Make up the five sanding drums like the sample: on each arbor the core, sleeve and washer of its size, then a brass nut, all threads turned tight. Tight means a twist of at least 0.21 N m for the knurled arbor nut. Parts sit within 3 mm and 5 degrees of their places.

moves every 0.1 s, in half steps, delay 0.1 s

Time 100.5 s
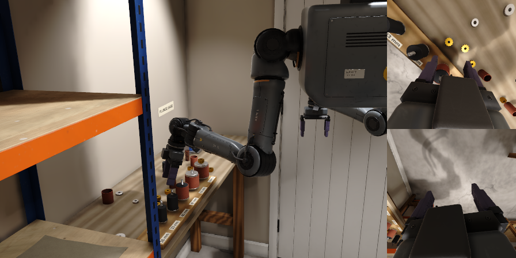C516 R637626641500600500599500486094e668587558 L470643571472596492474500596065e547600507

L374512517498520509497
L372512520499522511500
L372512520499522511500
L374512519499520511500
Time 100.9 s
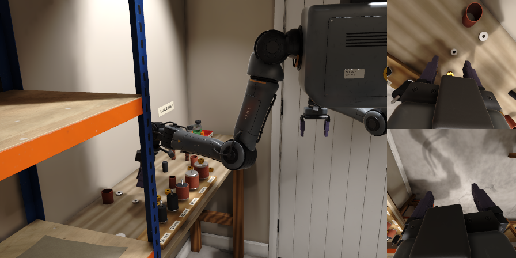C516 R637626641500600500599500486094e668587558 L442646575465593496489500599062e535600521

L374512519499520511500e420464541
L380510517501520510500
L406506514502516508500
L438506510502510506500
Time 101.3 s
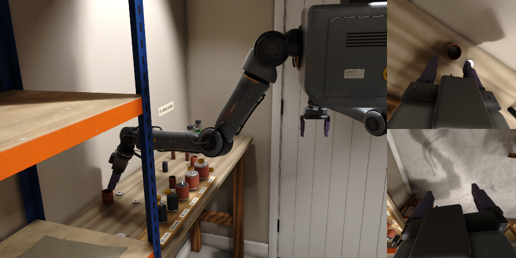C516 R637626641500600500599500486094e668587558 L413648579458591502505500600062e515590533

L470504505
hold
L500500500
hold
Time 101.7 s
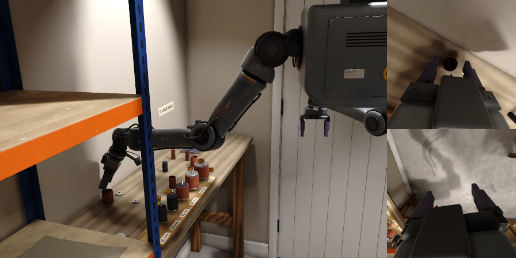C516 R637626641500600500599500486094e668587558 L409649580457590503507500600062e512588535

L499506498
L500530500
L500556500
L502558499
